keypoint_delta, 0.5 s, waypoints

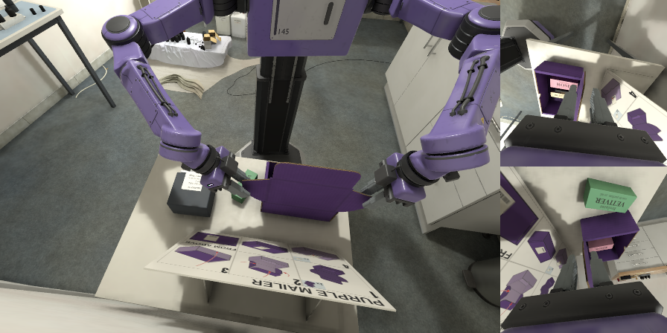R -6 535 280, 64 77 -9, 14 0 99, 27. L 295 498 236, -20 98 3, -15 0 -99, 28. Base. Camera 693, 1 84 54, 100 -2 0

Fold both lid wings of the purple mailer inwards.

R502502501504499526496499473 L499503501504500527495500472 B500500500
